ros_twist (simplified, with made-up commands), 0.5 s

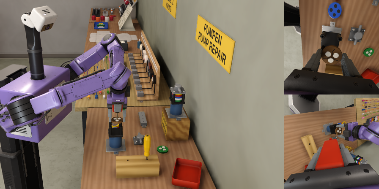R 465 -84 347, -19 52 -83, -28 78 55, 46. L 402 91 169, 0 -1 -100, 94 33 0, 57. Base. Camera 847 -1185 938, -22 88 -43, 96 26 4

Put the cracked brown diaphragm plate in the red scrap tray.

right_twist: {linear: {x: 0.000, y: -0.003, z: 0.000}, angular: {x: 0.00, y: 0.00, z: 0.00}}
right_gripper: {position: 0.036}
left_twist: {linear: {x: 0.000, y: -0.002, z: 0.000}, angular: {x: 0.00, y: 0.00, z: 0.00}}
left_gripper: {position: 0.052}
cmd_vel: {linear: {x: 0.126, y: -0.014}, angular: {z: -0.470}}
